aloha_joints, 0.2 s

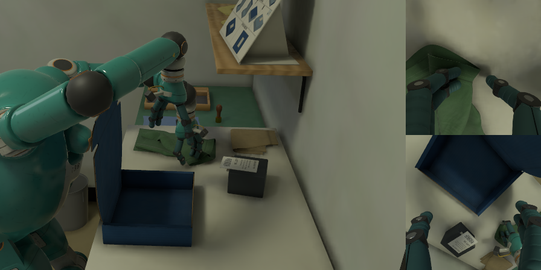R joints 134 65 -88 99 121 -95 -70, 445 -144 237, 0 0 -100, -67 74 0, 126, tips 0 -75 146, 12 74 147, -12 74 147. L joints 94 45 -63 98 -99 99 -60, 496 92 29, 7 8 -99, -67 -74 -11, 39, tips 0 29 146, 12 -27 147, -12 -27 147. Torso joints 446. Base. Camera 474 -1273 765, 4 90 -43, 100 -3 4
[1.636, 0.785, -1.108, 1.717, -1.727, 1.726, -1.053, 0.31, 0.000, 0.029, 0.146, 0.012, -0.027, 0.147, -0.012, -0.027, 0.147, 2.346, 1.136, -1.537, 1.727, 2.119, -1.651, -1.219, 1.00, 0.000, -0.075, 0.146, 0.012, 0.074, 0.147, -0.012, 0.074, 0.147, 0.446, 0.000, 0.000, 0.000]

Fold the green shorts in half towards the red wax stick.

[1.628, 0.783, -1.113, 1.717, -1.734, 1.719, -1.054, 0.30, 0.000, 0.028, 0.145, 0.012, -0.027, 0.146, -0.012, -0.028, 0.147, 2.346, 1.135, -1.537, 1.727, 2.119, -1.651, -1.219, 1.00, 0.000, -0.075, 0.146, 0.012, 0.074, 0.147, -0.012, 0.074, 0.147, 0.446, 0.000, 0.000, 0.000]
